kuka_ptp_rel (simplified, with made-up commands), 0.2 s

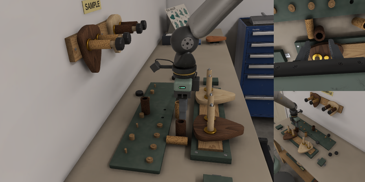R joints -15 20 1 113 0 46 16, 482 127 107, 2 0 -100, 0 -100 0, 46. Torso joints 533. Base. Camera 430 763 482, 27 -87 -42, -96 -26 -9

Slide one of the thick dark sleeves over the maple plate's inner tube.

PTP_REL {A1 0.56, A2 2.28, A3 0.00, A4 -1.88, A5 0.45, A6 0.85, A7 -0.70}
